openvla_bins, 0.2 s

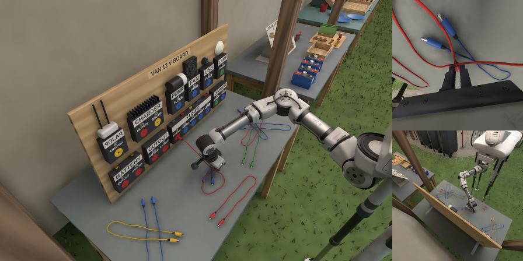R 95 174 1148, 25 52 81, -69 -49 53, 12. Base. Camera 946, -1 -73 -68

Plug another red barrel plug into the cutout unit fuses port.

119 116 113 129 110 107 0 128 128 128
